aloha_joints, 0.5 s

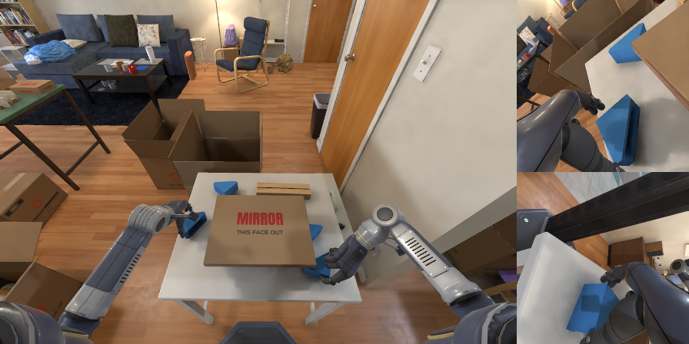R joints 80 49 -97 85 93 -96 -153, 334 -232 47, 23 44 -87, -89 46 0, 87, tips 15 -3 125, 24 99 126, 6 99 126, -10 40 66, -21 39 59. L joints 81 34 -92 100 20 -63 23, 482 273 62, 0 0 -100, -100 -6 0, 92, tips 15 6 124, 23 -100 125, 6 -101 125, -10 -40 66, -21 -39 60. Torso joints 605. Base. Head 0 46. Camera 113 0 708, 70 0 -72, 0 -100 0
[1.412, 0.585, -1.613, 1.749, 0.356, -1.091, 0.396, 0.96, 0.015, 0.006, 0.124, 0.023, -0.100, 0.125, 0.006, -0.101, 0.125, -0.010, -0.040, 0.066, -0.021, -0.039, 0.060, 1.390, 0.851, -1.700, 1.477, 1.619, -1.679, -2.670, 0.91, 0.015, -0.003, 0.125, 0.024, 0.099, 0.126, 0.006, 0.099, 0.126, -0.010, 0.040, 0.066, -0.021, 0.039, 0.059, 0.605, 0.000, 0.000, 0.000, 0.000, 0.799]

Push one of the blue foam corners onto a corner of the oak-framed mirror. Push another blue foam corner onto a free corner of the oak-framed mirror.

[1.430, 0.564, -1.637, 1.718, 0.337, -1.052, 0.387, 0.63, 0.015, -0.004, 0.125, 0.023, -0.087, 0.125, 0.006, -0.088, 0.125, -0.010, -0.040, 0.066, -0.021, -0.038, 0.059, 1.384, 0.844, -1.702, 1.469, 1.612, -1.672, -2.674, 0.62, 0.015, 0.004, 0.126, 0.024, 0.092, 0.126, 0.006, 0.089, 0.126, -0.010, 0.040, 0.066, -0.021, 0.039, 0.059, 0.605, 0.000, 0.000, 0.000, -0.001, 0.799]
